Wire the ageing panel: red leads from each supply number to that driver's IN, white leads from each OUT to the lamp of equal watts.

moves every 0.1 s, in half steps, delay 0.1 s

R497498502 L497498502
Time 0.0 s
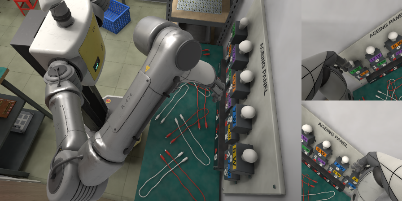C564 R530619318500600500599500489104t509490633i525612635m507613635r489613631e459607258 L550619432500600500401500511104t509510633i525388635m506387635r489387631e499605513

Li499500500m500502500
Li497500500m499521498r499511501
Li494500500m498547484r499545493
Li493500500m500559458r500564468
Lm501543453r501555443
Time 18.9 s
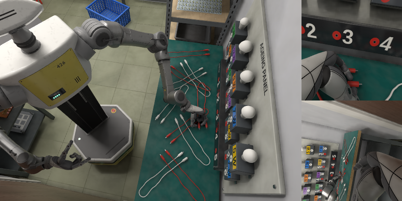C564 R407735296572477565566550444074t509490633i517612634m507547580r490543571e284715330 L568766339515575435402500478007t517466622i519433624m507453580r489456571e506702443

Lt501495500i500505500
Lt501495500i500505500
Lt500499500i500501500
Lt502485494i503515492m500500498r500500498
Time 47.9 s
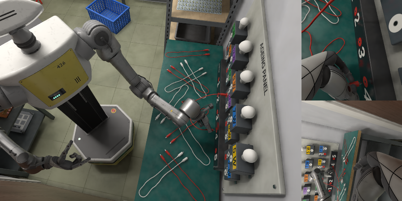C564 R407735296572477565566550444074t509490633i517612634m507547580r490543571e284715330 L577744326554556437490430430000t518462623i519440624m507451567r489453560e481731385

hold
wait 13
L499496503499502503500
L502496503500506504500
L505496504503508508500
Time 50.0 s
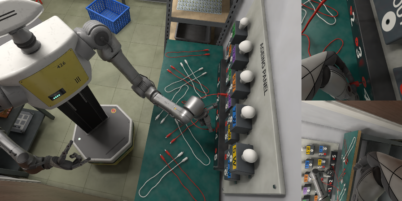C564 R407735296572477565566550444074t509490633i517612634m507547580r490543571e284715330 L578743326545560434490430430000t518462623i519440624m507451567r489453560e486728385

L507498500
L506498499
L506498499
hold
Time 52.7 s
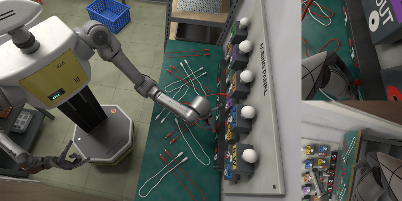C564 R406735296572477565566550444074t509490633i517612634m507547580r490543571e284715330 L582743325543561433490430430000t518460623i519439624m507451568r489454560e489726384

Lt505464478
Lt505464478
Lt505464478
Lt505464478
Lt505464478
Lt505464478
Lt505464478
Lt505464478
Lt505464478
Lt505464478
Lt505464478
Lt505464478
Lt505464478
Lt505464478
Lt505464478
Lt505464478
Lt505464478
Lt505464478
Lt505464478
Lt505464478
Lt505464478
Lt505464478
Lt505464478
Lt505464478
Lt505464478
Lt505464478
Lt505464478
Lt505464478
Lt505464478
Lt505464478
Lt505464478
Lt505464478
Lt505464478
Lt505464478
Lt505464478
Lt505464478
Lt505464478
Lt505464478
Lt505464478
Lt505464478
Lt505464478
Lt505464478
Lt505464478
Lt505464478
Lt505464478
Lt505464478
Lt505464478
Lt505464478
Lt505464478
Lt505464478
Lt505464478
Lt505464478
Lt505464478
Lt505464478
Lt505464478
Lt505464478
Lt505464478
Lt505464478
Lt505464478
Lt505464478
Lt505464478
Lt505464478
Lt505464478
Lt505464478
Lt505464478
Lt505464478
Lt505464478
Lt505464478
Lt505464478
Lt505464478
Lt505464478
Lt505464478
Lt505464478
Lt505464478
Lt505464478
Lt505464478
Lt505464478
Lt505464478
Lt505464478
Lt505464478
Lt505464478
Lt505464478
Lt505464478
Lt505464478
Lt505464478
Lt505464478
Lt505464478
Lt505464478
Lt505464478
Lt505464478
Lt505464478
Lt505464478
Lt505464478
Lt505464478
Lt505464478
Lt505464478
Lt505464478
Lt505464478
Lt505464478
Lt505464478
Lt505464478
Lt505464478
Lt505464478
Lt505464478
Lt505464478
Lt505464478
Lt505464478
Lt505464478
Lt505464478
Lt505464478
Lt505464478
Lt505464478
Lt505464478
Lt505464478
Lt505464478
Lt505464478
Lt505464478
Lt505464478
Lt505464478
Lt505464478
Lt505464478
Lt505464478
Lt505464478
Lt505464478
Lt505464478
Lt505464478
Lt505464478
Lt505464478
Lt505464478
Lt505464478
Lt505464478
Lt505464478
Lt505464478
Lt505464478
Lt505464478
Lt505464478
Lt505464478
Lt505464478
Lt505464478
Lt505464478
Lt505464478
Lt505464478
Lt505464478
Lt505464478
Lt505464478
Lt505464478
Lt505464478
Lt505464478
Lt505464478
Lt505464478
Lt505464478
Lt505464478
Lt505464478
Lt505464478
Lt505464478
Lt505464478
Lt505464478
Lt505464478
Lt505464478
Lt505464478
Lt505464478
Lt505464478
Lt505464478
Lt505464478
Lt505464478
Lt505464478
Lt505464478
Lt505464478
Lt505464478
Lt505464478
Lt505464478
Lt505464478
Lt505464478
Lt505464478
Lt505464478
Lt505464478
Lt505464478
Lt505464478
Lt505464478
Lt505464478
Lt505464478
Lt505464478
Lt505464478
Lt505464478
Lt505464478
Lt505464478
Lt505464478
Lt505464478
Lt505464478
Lt505464478
Lt505464478
Lt505464478
Lt505464478
Lt505464478
Lt505464478
Lt505464478
Lt505464478
Lt505464478
Lt505464478
Lt505464478
Lt505464478
Lt505464478
Lt505464478
Lt505464478
Lt505464478
Lt505464478
Lt505464478
Lt505464478
Lt505464478
Lt505464478
Lt505464478
Lt505464478
Lt505464478
Lt505464478
Lt505464478
Lt505464478
Lt505464478
Lt505464478
Lt505464478
Lt505464478
Lt505464478
Lt505464478
Lt505464478
Lt505464478
Lt505464478
Lt505464478
Lt505464478
Lt505464478
Lt505464478
Lt505464478
Lt505464478
Lt505464478
Lt505464478
Lt505464478
Lt505464478
Lt505464478
Lt505464478
Lt505464478
Lt505464478
Lt505464478
Lt505464478
Lt505464478
Lt505464478
Lt505464478
Lt505464478
Lt505464478
Lt505464478
Lt505464478
Lt505464478
Lt505464478
Lt505464478
Lt505464478
Lt505464478
Lt505464478
Lt505464478
Lt505464478
Lt505464478
Lt505464478
Lt505464478
Lt505464478
Lt505464478
Lt505464478
Lt505464478
Lt505464478
Lt505464478
Lt505464478
Lt505464478
Lt505464478
Lt505464478
Lt505464478
Lt505464478
Lt505464478
Lt505464478
Lt505464478
Lt503473486i506526483
L514500500t501492497i502508496
L512500500t500501500i500499500
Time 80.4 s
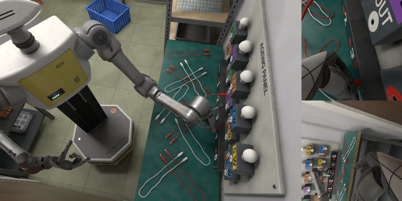C564 R406735296572477565566550444074t509490633i517612634m507547580r490543571e284715330 L582743325543561433490430430000t518460623i519439624m507451568r489454560e489726384

L507498500
L498498501t500501500i499498500
L489496505t500501500
L479492508500502500500t499503500i499496500
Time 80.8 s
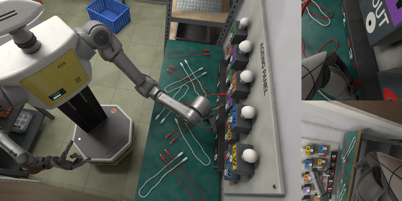C564 R407735296572477565566550444074t509490633i517612634m507547580r490543571e284715330 L582743326543561433490430430002t517462623i519437624m507451568r489454560e489726384

L467484516t499507500i499493500m500501504r500501504e485512518
L454478524499502498500m500501506r500503507e476518526
L433474529496504498500t499504500m500500506r500502508e459526528
L415472529493508497500m499500507r500501506e443532530
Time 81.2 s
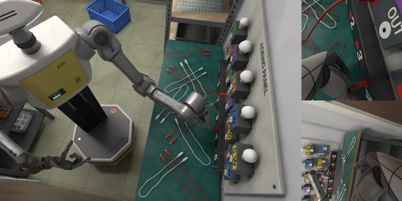C564 R407735296572477565566550444074t509490633i517612634m507547580r490543571e284715330 L572739330542560432488429431011t516469623i518431624m507452573r489456566e483730389

L405474528492512495500m499501506r500500504e436534537
L403480534490514495500m500500502e432532554
L409494547486518492500m500500502r500500502e432528596
L415508557482524490500m500500502e418524619
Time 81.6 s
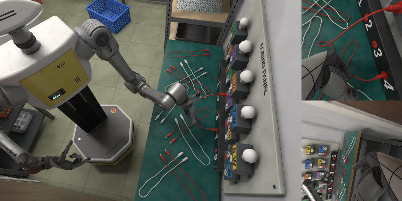C564 R407735296572477565566550444074t509490633i517612634m507547580r490543571e284715330 L554734336539553425480425437011t516469623i518430624m507452578r489456570e472736396

L418516565478528488500m500500502e398516620
L418520569475528487500m500500502e383506619
L418520569475528487500m500500501e379492620
L420520568475530487500
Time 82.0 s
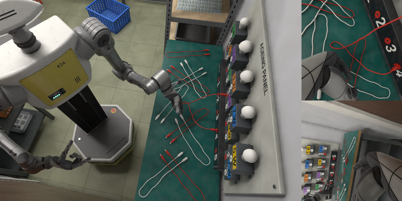C564 R407735296572477565566550444074t509490633i517612634m507547580r490543571e284715330 L534738351525535410460419457011t516469623i518430624m507453580r489456571e444739428

L422520567477530486500
L420520561477528486500
L415518541477528486500
L411516520475528487500
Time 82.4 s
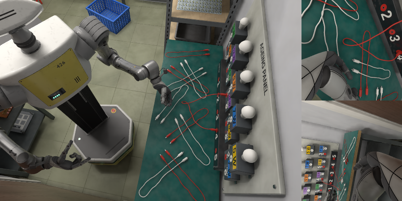C564 R407735296572477565566550444074t509490633i517612634m507547580r490543571e284715330 L515741362507518402444419481011t516469623i518430624m507453580r489456571e421729450

L406512497475528487500
L404512482477528486500
L404512477477528486500
L403512476478530488500
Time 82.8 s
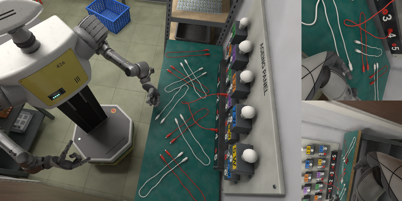C564 R407735296572477565566550444074t509490633i517612634m507547580r490543571e284715330 L494743360488500401435424507011t516469623i518430624m507453580r489456571e410718462

L403512476478530488500
L403512476477530486500
L403514476477530486500
L403514476478530488500e571474543
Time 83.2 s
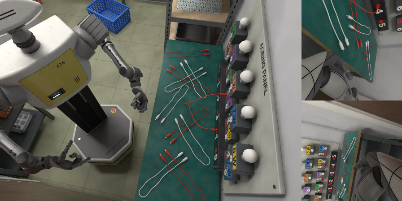C564 R407735296572477565566550444074t509490633i517612634m507547580r490543571e284715330 L471745354467486407432435534011t516469623i518430624m507453580r489456571e417709476

L404514475478530488500e533498508
L405510472478530488500
L406508473478528488500
L414508475480526487500
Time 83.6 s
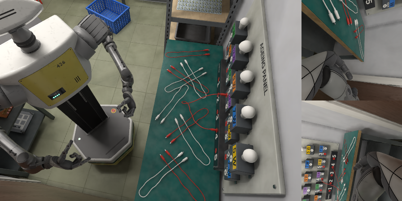C564 R407735296572477565566550444074t509490633i517612634m507547580r490543571e284714330 L450747349448476418436448557011t516469623i518430624m507453580r489456571e417711473

L436506481486520490500
L462504488491514494500
L482502494
hold
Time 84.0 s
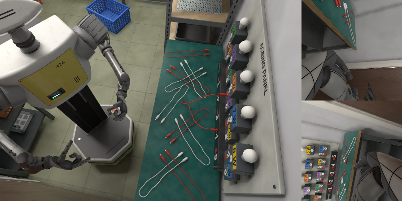C564 R407735296572477565566550444074t509490633i517612634m507547580r490543571e284714330 L439747347439473426439457566011t516469623i518430624m507453580r489456571e414714469

L500500500500502500500
hold
hold
B500500501
B500501505
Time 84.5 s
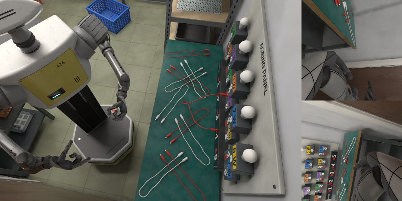C564 R407735296572477565566550444074t509490633i517612634m507547580r490543571e284714330 L439747347438473426440457567011t516469623i518430624m507453580r489456571e415714469

B500504513
B500506522
B500508530
B500510538
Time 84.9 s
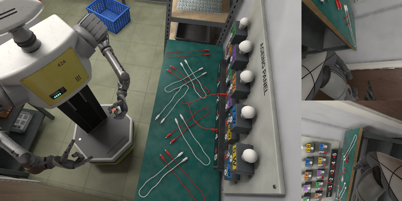C564 R412735298569477569569550447074t509490633i517612634m507547580r490543571e289714325 L442747351442473423436457564011t516469623i518430624m507453580r489456571e410714473

B499512545
B499514552
L501500502 B499516559
B499517564
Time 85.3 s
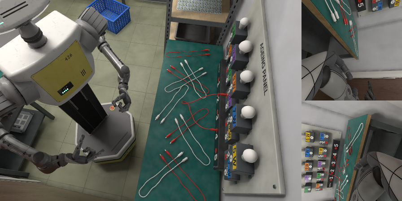C564 R424735306560477577575550456074t509490633i517612634m507547580r490543571e298714318 L448747362451473417429457556011t516469623i518430624m507453580r489456571e402714478

B499518569
B499519574
B499520577
B499521579
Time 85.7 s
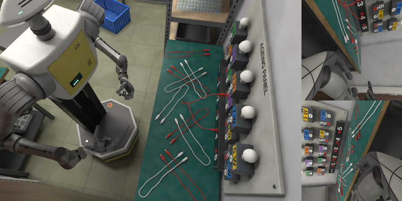C564 R443735322543477587582550473074t509490633i517612634m507547580r490543571e317715308 L454747382470473409419456540011t516469623i518430624m507453580r489456571e386714486

B499522581
B498522582
B498521581
B498521580
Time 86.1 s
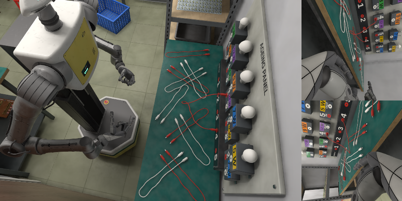C564 R462735349517477596587550496074t509490633i517612634m507547580r490543571e347715300 L456747409496473404411456516011t516469623i518430624m507453580r489456571e359714491

B499521579
B499520576
B499519573
B499518569
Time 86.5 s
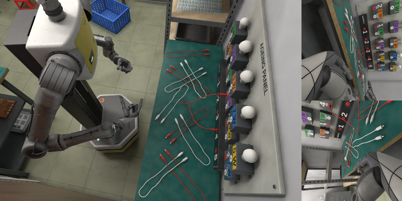C564 R471735375494477597585550517074t509490633i517612634m507547580r490543571e371715301 L452747433519473406410456494011t516469623i518430624m507453580r489456571e338714489

B499517564
B499516558
B499514551
B500512544
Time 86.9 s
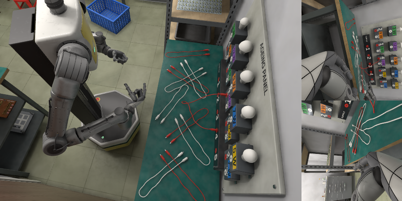C564 R474735397476477594580550533074t509490633i517612634m507547580r490543571e389715305 L444747450536473411413457478011t516469623i518430624m507453580r489456571e323714484

B500509537
B500507530
B500506521
B500504513
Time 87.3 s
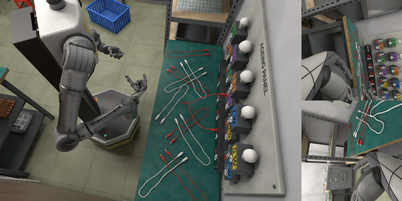C564 R474735409467477592577550540074t509490633i517612634m507547580r490543571e397715308 L439747458545473415415456469011t516469623i518430624m507453580r489456571e317714481

hold
hold
hold
hold
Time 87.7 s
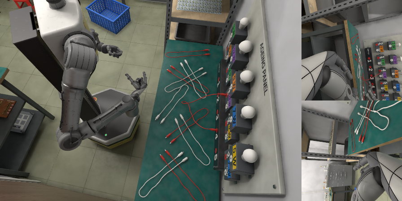C564 R474735412465477591576550542074t509490633i517612634m507547580r490543571e399714309 L438747460547473416416457467011t516469623i518430624m507453580r489456571e315714480

hold
hold
hold
hold
